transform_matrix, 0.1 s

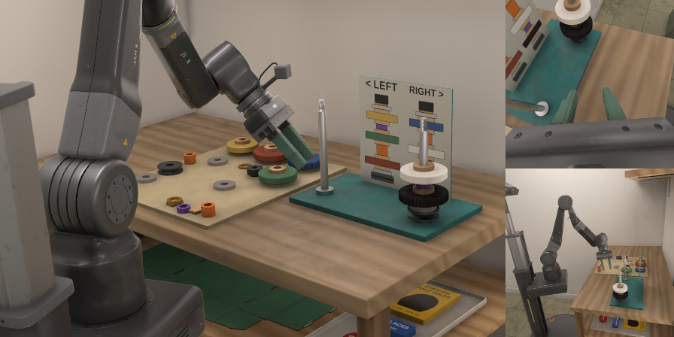R 476 -196 130, 2 -65 -76, -100 -3 0, 39. Base. Camera -926 -705 617, 87 38 -32, 38 -92 -6
matrix: 0.022 -0.999 0.023 0.476 -0.762 -0.032 -0.646 -0.196 0.647 -0.003 -0.763 0.130; gripper: 0.039
base: 0.000 0.000 0.000

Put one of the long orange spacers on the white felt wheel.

matrix: 0.022 -1.000 0.020 0.468 -0.767 -0.030 -0.641 -0.141 0.642 -0.001 -0.767 0.118
